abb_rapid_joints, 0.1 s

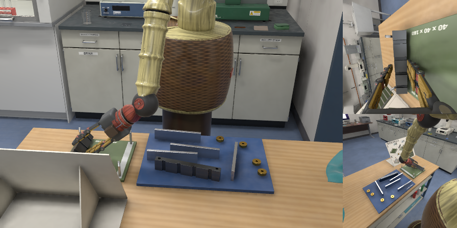R joints 91 44 56 56 -83 50 58, -193 -628 50, -76 -16 -63, 61 13 -78, 46. Torso joints 422. Base. Camera 407 -1542 749, -26 84 -48, 95 30 0
MoveAbsJ [91.2,43.7,56.1,55.5,-82.6,49.8,58.1], vmax, fine, tool0;
g_MoveTo 45.8;
Set_torso [421.6];
Set_base [0.0,0.0,0.0];

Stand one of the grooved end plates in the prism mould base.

MoveAbsJ [91.1,44.0,56.1,55.4,-82.6,50.1,58.1], vmax, fine, tool0;
g_MoveTo 54.6;
Set_base [0.0,-0.1,0.0];
